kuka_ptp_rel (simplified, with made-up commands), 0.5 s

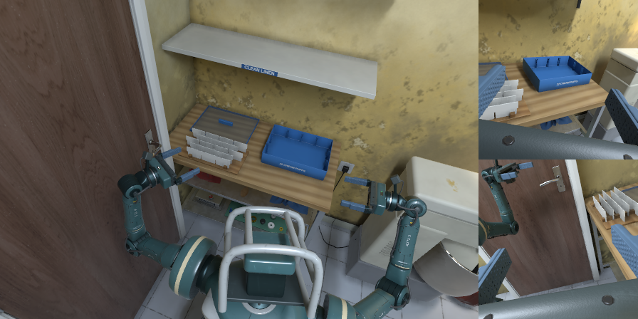R joints 62 35 -14 88 -57 88 -34, 472 -156 317, -4 99 -14, 100 3 -6, 110. L joints 11 54 65 128 -79 85 -2, 325 395 344, 90 -44 -7, -44 -90 -5, 110. Torso joints 249. Base. Camera -224 -13 1066, 64 24 -73, 41 -91 5

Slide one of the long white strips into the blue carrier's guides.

R: PTP_REL {A1 -0.03, A2 0.06, A3 0.06, A4 0.22, A5 0.04, A6 -0.06, A7 0.12}
L: PTP_REL {A1 0.04, A2 -0.01, A3 0.19, A4 0.04, A5 0.11, A6 0.12, A7 0.05}
SET_base({forward 42.0, left -2.4, turn_left 10.09})
